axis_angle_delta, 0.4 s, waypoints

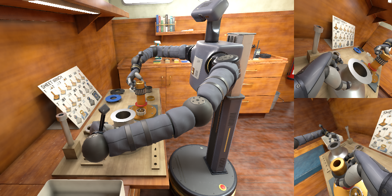R 463 46 189, -45 65 -61, 83 56 -1, 41, tips 16 8 125, 14 83 125, 7 45 63, -10 43 56, -22 41 51. L 580 344 144, -46 -75 -47, -86 51 1, 44, tips 15 -6 125, 15 -87 126, 6 -43 74, -10 -40 66, -21 -40 59. Base. Camera 454 867 510, -4 -90 -43, -100 6 -4

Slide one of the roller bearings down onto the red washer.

right position: 0.0 -0.1 -6.0; gripper: 2.6; thumb: 0.0 1.3 -0.1; index: 0.1 -1.3 -0.1; middle: 0.0 0.0 0.0; ring: 0.0 0.0 0.0; little: 0.0 0.0 0.0
left position: 0.0 0.0 0.0; gripper: 4.4; thumb: 0.0 0.1 0.0; index: 0.0 0.0 0.0; middle: 0.0 0.0 0.0; ring: 0.0 0.0 0.0; little: 0.0 0.0 0.0
base: 0.0 0.0 0.0
